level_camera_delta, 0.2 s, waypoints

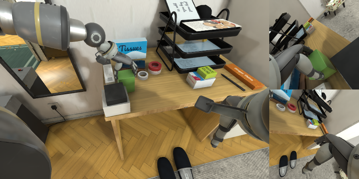R 196 259 139, 0 100 0, 55 0 84, 81, tips 13 -10 103, 18 89 104, 3 90 105, -11 90 102, -24 88 86. L -40 333 413, -3 100 0, -96 -3 -28, 66, tips 13 -1 105, 18 -79 106, 3 -80 105, -11 -79 102, -24 -77 91. Camera 1155, 0 71 70, 100 0 0

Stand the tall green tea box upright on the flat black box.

R500500500 L500493500500500500485t500489501i500508500m500502500r500502500l501502501
